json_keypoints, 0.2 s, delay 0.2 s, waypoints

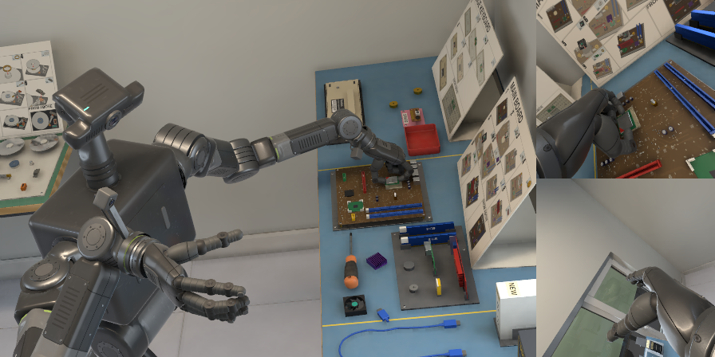R 455 -265 652, 87 49 1, 49 -87 -5, 96, tips 15 -12 123, 21 106 124, 4 106 125, -13 107 122, -28 104 102. L 286 723 20, 0 0 -100, -91 -42 0, 18, tips 16 -24 107, 17 -69 108, 6 -44 64, -10 -42 58, -22 -41 52. Base. Camera 994 -981 1435, -44 68 -59, 89 43 -16
{"right": {"points": [349.7, -323.9, 651.4, 426.3, -214.9, 655.0, 482.7, -316.1, 649.3], "thumb": [14.9, -12.0, 123.1], "index": [21.1, 105.6, 124.2], "middle": [3.9, 106.3, 125.3], "ring": [-12.5, 106.7, 121.6], "little": [-28.2, 104.4, 102.2]}, "left": {"points": [286.5, 722.7, 139.9, 269.1, 714.6, 20.0, 303.4, 730.5, 19.9], "thumb": [16.5, -23.7, 106.5], "index": [17.0, -68.7, 107.6], "middle": [6.1, -44.3, 64.5], "ring": [-9.8, -41.9, 57.6], "little": [-21.6, -40.7, 52.1]}, "base": [0.0, 0.0, 0.000]}

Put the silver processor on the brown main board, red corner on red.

{"right": {"points": [349.7, -324.1, 651.2, 426.2, -215.1, 655.0, 482.7, -316.2, 649.3]}, "left": {"points": [293.1, 717.6, 138.7, 279.0, 718.7, 19.0, 300.2, 728.8, 18.9], "thumb": [16.6, -25.6, 105.4], "index": [18.1, -64.9, 106.4], "middle": [6.0, -44.4, 64.4], "ring": [-10.0, -40.8, 58.7], "little": [-21.3, -40.8, 52.1]}, "base": [-0.3, -0.4, 0.000]}
